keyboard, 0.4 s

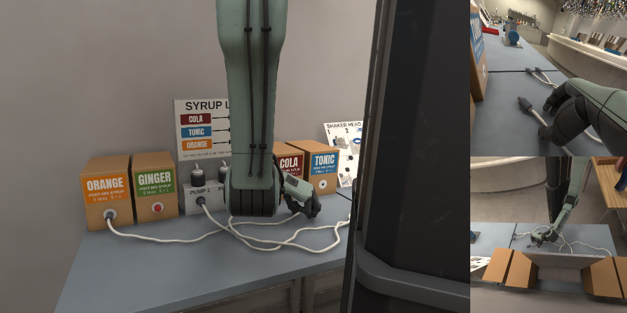R 225 416 829, 22 94 27, 89 -8 -45, 32, tips 20 31 148, 31 82 150, 8 81 150, -13 48 79. Base. Camera 438, 0 26 97, 100 1 0

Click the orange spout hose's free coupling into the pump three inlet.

> d19 r5 s50 e8
